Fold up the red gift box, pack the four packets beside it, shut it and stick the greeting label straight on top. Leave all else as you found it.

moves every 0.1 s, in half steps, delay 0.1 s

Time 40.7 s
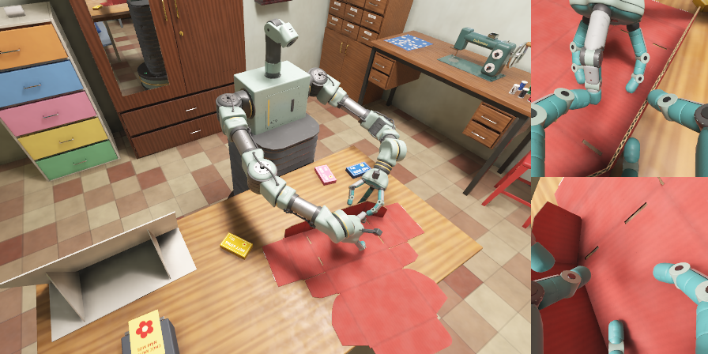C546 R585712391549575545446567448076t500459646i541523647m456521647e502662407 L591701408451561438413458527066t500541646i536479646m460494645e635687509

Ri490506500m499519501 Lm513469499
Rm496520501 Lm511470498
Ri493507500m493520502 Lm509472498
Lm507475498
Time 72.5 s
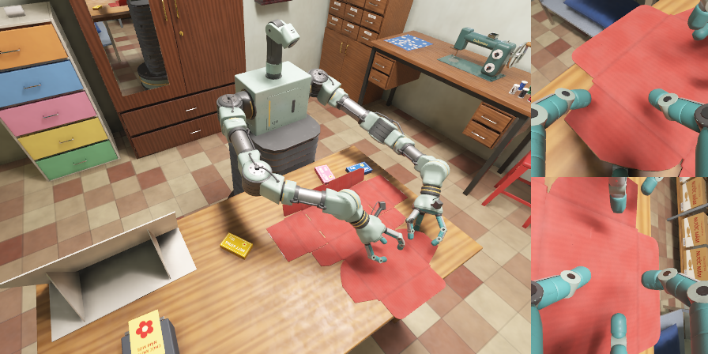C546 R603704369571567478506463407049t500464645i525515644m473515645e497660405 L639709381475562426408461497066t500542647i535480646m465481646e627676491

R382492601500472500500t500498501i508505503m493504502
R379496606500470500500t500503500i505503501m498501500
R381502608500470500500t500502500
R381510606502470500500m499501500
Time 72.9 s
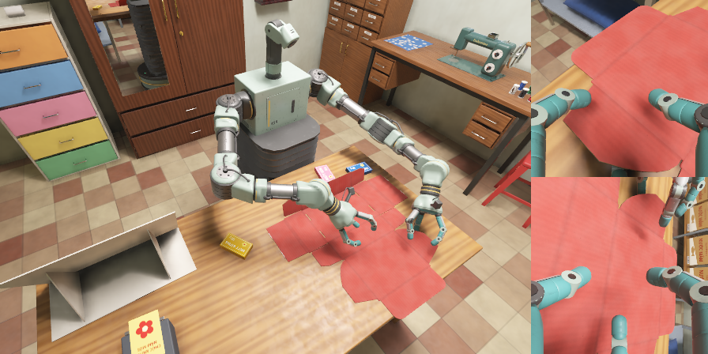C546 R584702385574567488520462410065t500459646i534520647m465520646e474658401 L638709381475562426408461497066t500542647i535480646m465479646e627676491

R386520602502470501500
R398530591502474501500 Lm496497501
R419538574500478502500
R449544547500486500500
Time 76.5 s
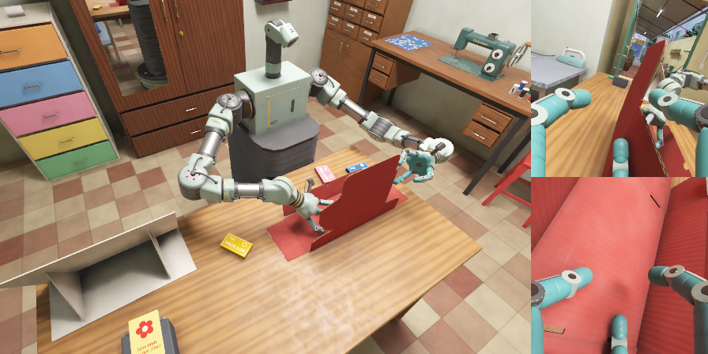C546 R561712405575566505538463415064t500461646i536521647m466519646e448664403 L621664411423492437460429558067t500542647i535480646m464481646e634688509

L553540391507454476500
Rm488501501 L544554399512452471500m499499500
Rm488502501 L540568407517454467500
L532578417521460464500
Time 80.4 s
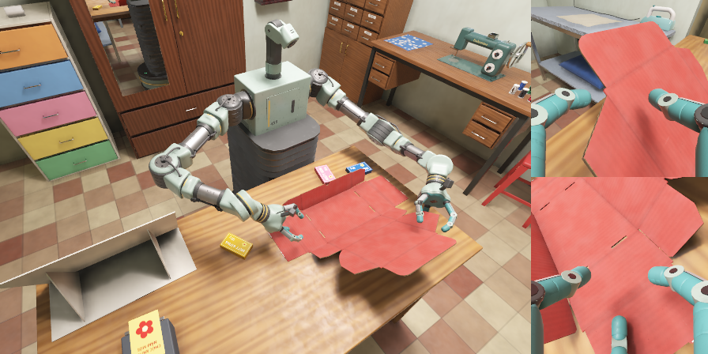C546 R530705389573567515455563437067t500459647i536521647m464521647e425658411 L636687379461526412419444519067t500542647i535480646m464479647e628680494

R482512494563552508500
R485522495555544506500
R489532498536528504500
R496540499519514502500
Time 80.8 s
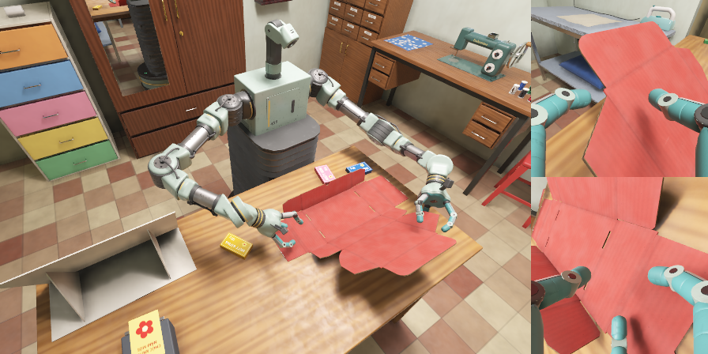C546 R528708387574565518439576478067t500459647i536521647m464521647e424659412 L636687379461526412419444519067t500542647i535480646m464479647e628680494

R499540502
R500538502 L499494504
R500526502 L495480513495504505500
R501522504500500502500m500504501 L491460523491512512500
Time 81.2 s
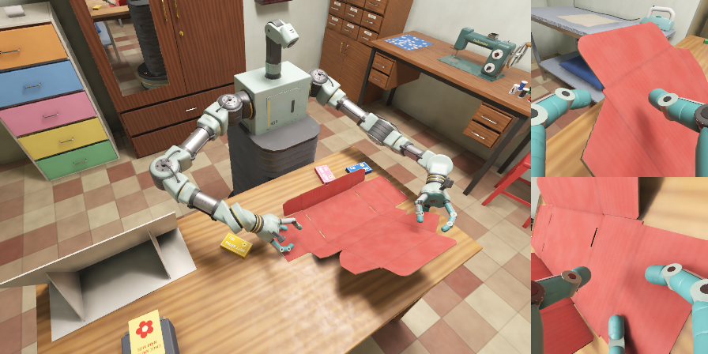C546 R527713387575564518438577484064t500459647i535516646m464515646e424662412 L636687379461526412419444519067t500542647i535480646m464479647e628680494

Ri501506502m499506501 L487440540485520522500
Ri502507502 L480422556480530529500
Ri503508502m499509502 L474418574479536534500
Ri504510502m499511502 L466422586481542535500
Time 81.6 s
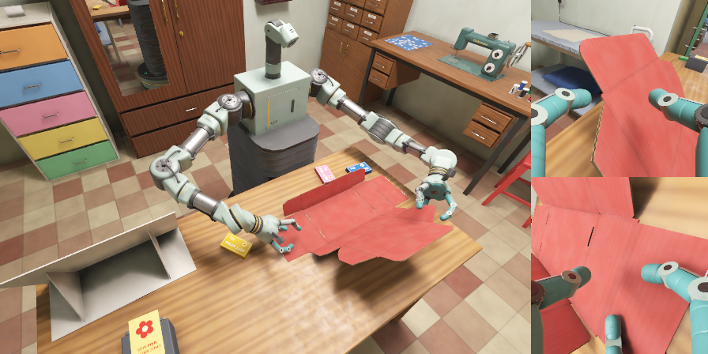C546 R527714387575564518438577485062t500459647i535513645m463512645e424662412 L633677386449513415430437533067t500542647i535480646m464479647e629680496

Ri504511503m499512502 L460434595485544532500m500501500
Ri504512503m499513502 L456446603488546529500
Ri505513503m499514502 L448462613493544522500
Ri505514503m499515503 L441480618498542517500e513546555
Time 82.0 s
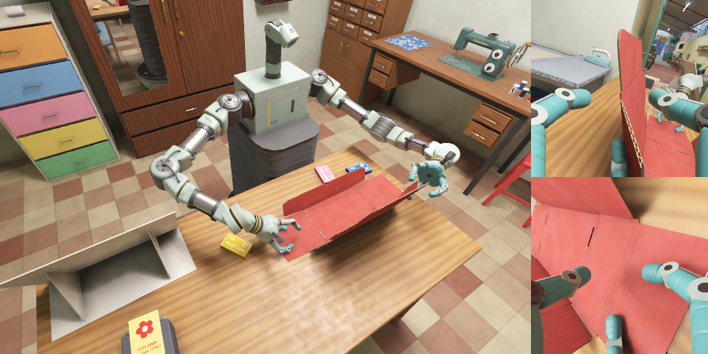C546 R527714387575564518438577485063t500459647i535514646m464513645e424662412 L626666402429495430452430553067t500542647i535480646m464478647e632682501

Ri505515502m499516502 L434498624501538506500m500502500
Ri505516502m499517502 L428516623503534497500
Ri505517502m499518502 L427534618505528485500
Ri505518502m499518502 L426548607509526475500
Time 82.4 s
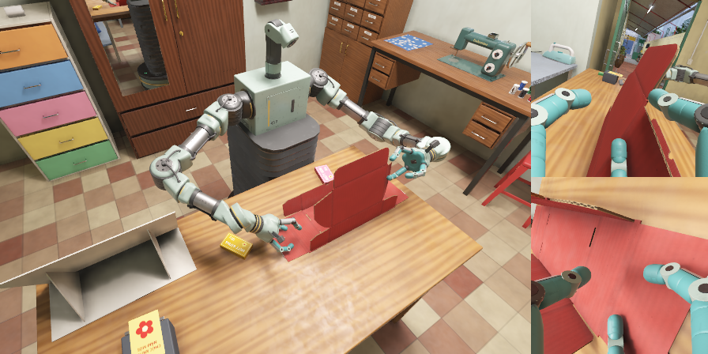C546 R527713387575564518438577485064t500459647i535516646m464515646e424662412 L614666422416493446466429561067t500542647i535480646m465479647e635690512

Ri505518502m499519502 L431562584512520464500
Ri505519501m499520501 L436570552514518456500
Ri505519501m499520501 L450570497515512449500m498502500
Ri505519501m499521501 L466564450516510445500m497500500
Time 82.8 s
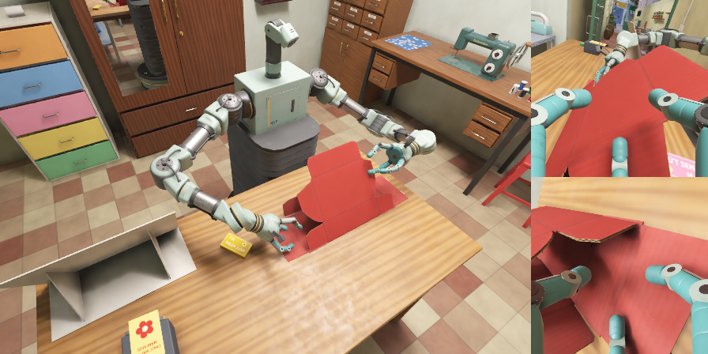C546 R527713387575564518438577485065t500459647i536518646m464518646e424662412 L603676435411514456459432561065t500542647i535480646m466481646e638693524

L484560422515508447500
Ri505519501m499521500 L496562419513508452500
L506566427511508458500m497498500
Rm499521500 L511568440508508463500
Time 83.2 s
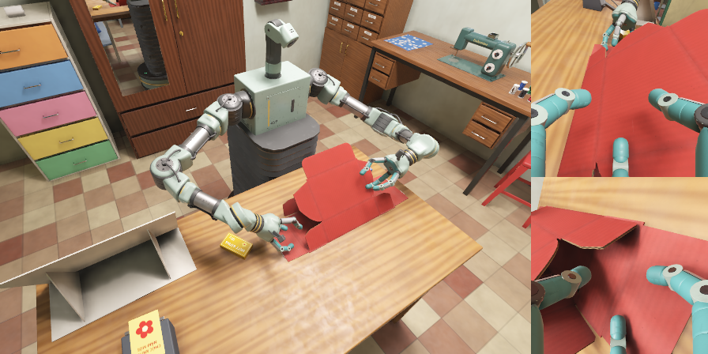C546 R527712387575564518438577485065t500459647i535519646m464519647e424662412 L600688424418542463444441558065t500542647i535480646m465482646e639684514

Ri506519501m499521500 L506564462504508474500m497497500
Rm499521500 L499556486502506483500m496497501
Rm499522500 L493552504m495493501
Ri506519501 L487546513m491492502
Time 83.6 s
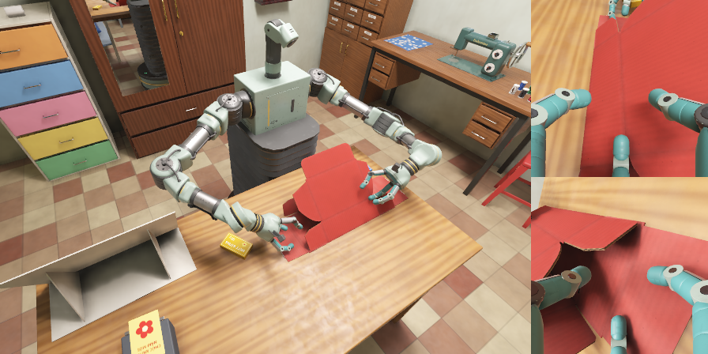C546 R527712387575564518438577485066t500459647i535520647m464520646e424662412 L602697419423556468438449560061t500542647i535480646m472483645e636678505

L487538515m485494502
Ri506519500 Lm479492503
Ri506519500m499522500 Lm472493504
Ri506519500 L489526505503498505500m468492504
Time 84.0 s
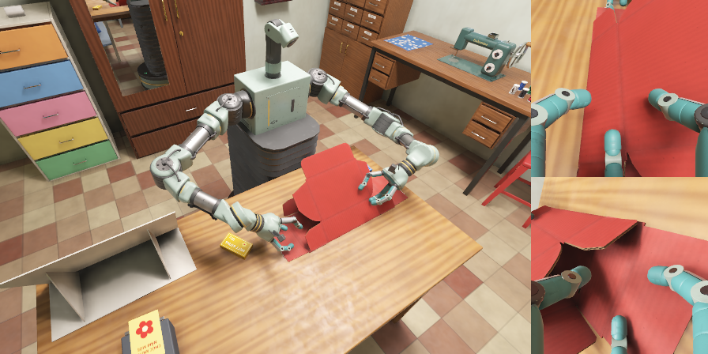C546 R528712387575564518438577485066t500459647i536520647m465520646e424662412 L602699420425558468437451560056t500542647i535480646m483481643e637680507

Rm498522500 Lm464492503
Lm461491503
Lm458491502
Lm456490501
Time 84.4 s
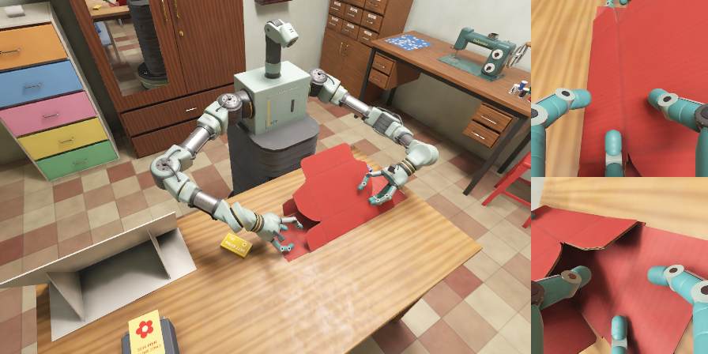C546 R527712387575563518438577485066t500459647i536520647m465520646e425662412 L602699420425558468436452560058t500542647i535480646m480481645e637679507

L491526504m454490499
L498510499502496510500m452489498
L504490493503494512500m452487497
L504460507501490520500m452487496
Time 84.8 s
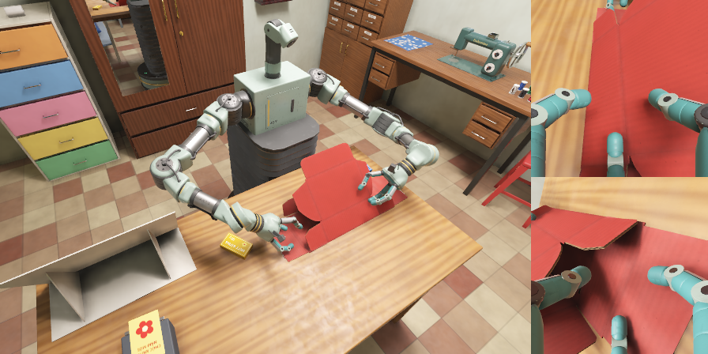C546 R527712387575563519439577485066t500459647i536520647m465520646e425662412 L601698419425558468437452561062t500542647i535480646m473479647e636679506

Ri506520500m498523500 L500434535499488533500m455490494
L496412563494486546500m469496494
L501406576490486556500m483502496e515562581
Rm498522500 L510412580486488563500m496506499
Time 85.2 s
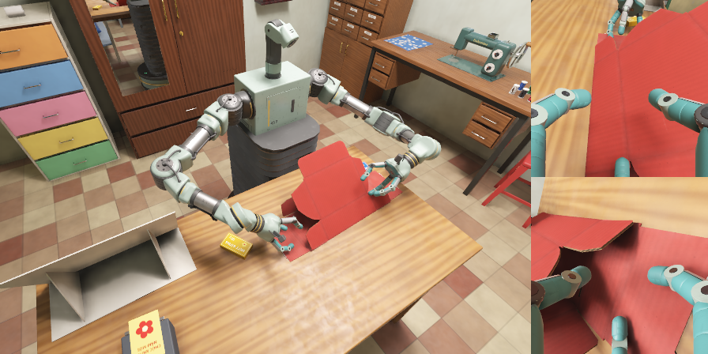C546 R528712387575563519438577485067t500459647i536521647m464521646e425662412 L601687424419544462442443558088t500542647i535480646m434468644e638681511

L523418573483490568500m506511502
L539426536481488562500m520510504
L555430487484486555500m523511503
L565436436486482544500m523509502
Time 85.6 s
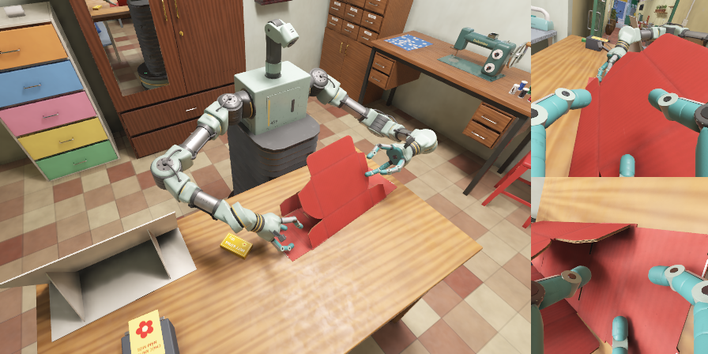C546 R528712387575564519438577485067t500459647i536521647m465522646e425662412 L605673434412510453460431561080t500542647i535480646m443477646e639692523

Rm497521501 L570446404489478533500m519507500
L570462385492472520500m515503500
L571476379496468507500m510502499
L572494387499464496500m502497500
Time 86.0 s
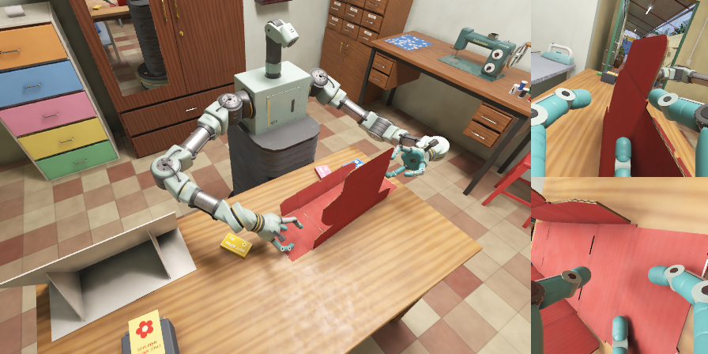C546 R528712387575563519438577485067t500459647i536521647m464521646e425662412 L617665419418491443465429561064t500542647i535480646m466484646e635691514

Rm497520501 L574506405502464489500m498495500
L578512464503470487500
L579510529504478489500m497497500
Ri505519501 L570506572
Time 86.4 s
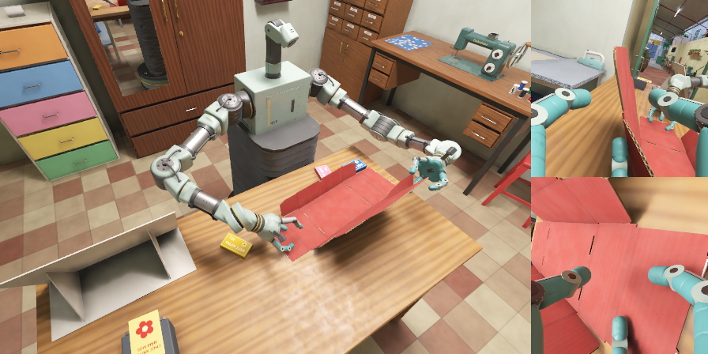C546 R528712387575563520438577485067t500459647i536521647m464521646e425662412 L630666405429495429452430553066t500542647i535480646m466480646e634683504

L555502580
L522502559509498494500
Ri505519500 L490508537520498489500
L457514528536498479500
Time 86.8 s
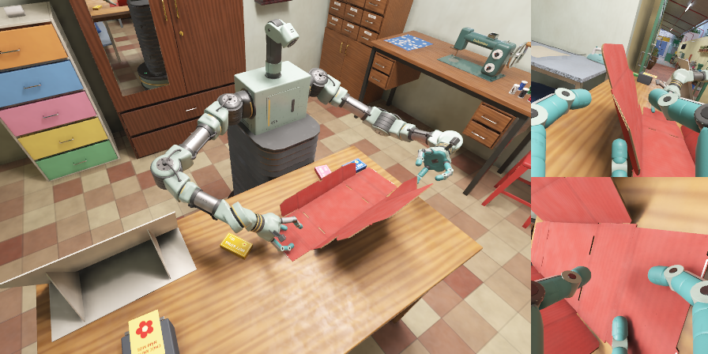C546 R528712387575564519438577485067t500459647i536521647m464521646e425662412 L638666417432499426448430549067t500542647i535480646m464479646e639685515

Rm497520501 L437520529551498472500
L423524532562498465500
Rm497519501 L415526534568496464500
L414530534569496461500e521430503
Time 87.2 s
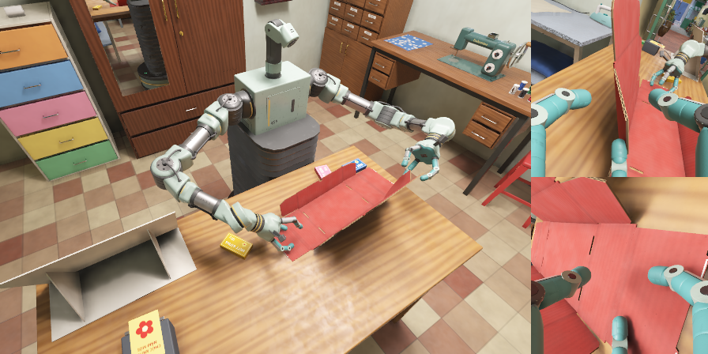C546 R528712387575564519438577485067t500459647i536521647m464521646e425662412 L629671422436530430436428528067t500542647i535480646m464479646e643681524

L414532534569494461500e512430483
L414532534571496461500m500501501
L413530532571494461500
L413530530571496461500m499501501
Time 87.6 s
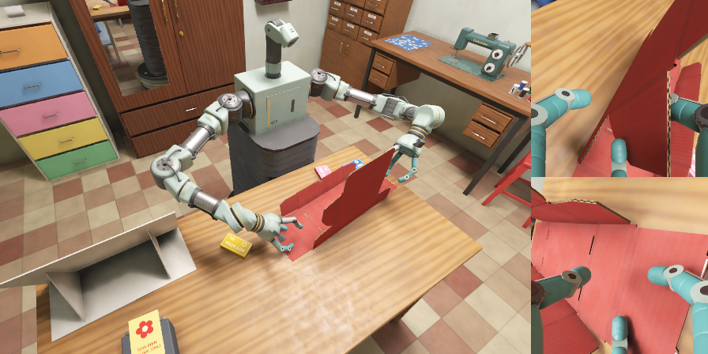C546 R528712387575564519438577485067t500459647i536521647m464521646e425662412 L615677429448568448421439499067t500542647i535480646m465479647e646670523

L413532530569496461500
L408538519566496464500
L401546507560496468500m497503500
Ri505519499m497518502 L400566478544496476500t500499499
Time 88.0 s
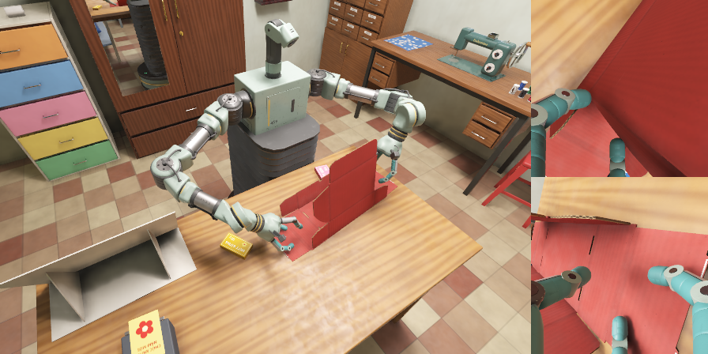C546 R528712387575564519438577485067t500459647i536521647m464521646e425662412 L601684434466592478411461477067t500542647i535480646m466477647e643656511

L412590455m498504499
L430626453i494502500m500502500
Ri502514500 L452652460i491501500m501499500
Ri501512501m492516501 L474642477t500500501i488502500e471578472
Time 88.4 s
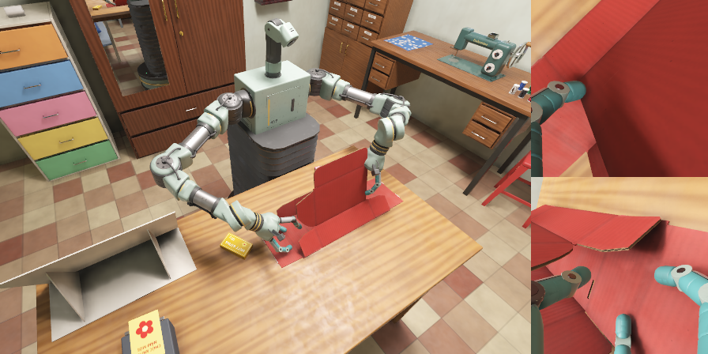C546 R527711387574564517438576484069t500459647i539526646m469523647e424662412 L590695429472595486409469472072t500541646i546480647m463481647e636656498

Ri500510502 L483642490i486502500e475574479
R502506491502500501500i497508502m489517501 L502500489504500501500t500503501i483499500m498498500e500496500 B500500500
R503506487504498501500i494505502m486514501 L505486485t500503500i478499500
Ri492503501m485513500 Li473498500
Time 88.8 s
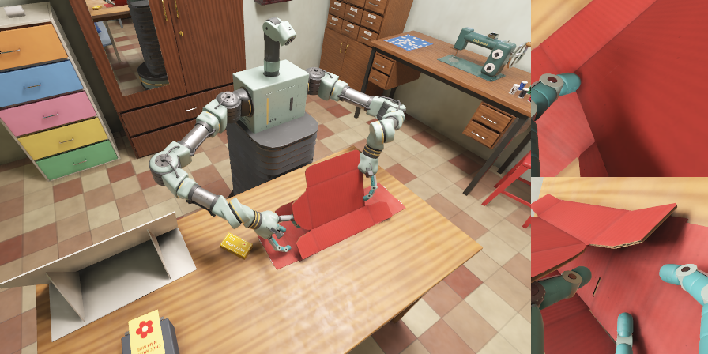C546 R526711387575565515438576483071t500459647i541529647m469525648e424662412 L590698429477594475408470474078t500542647i553481646m463479647e636663500

Rt500499500i495504501m489513499 Li475498498
Ri499504501m493511499 Li479500497
Ri501503501m495510499 Li478500497
Ri501501501m496509500 Li483505497
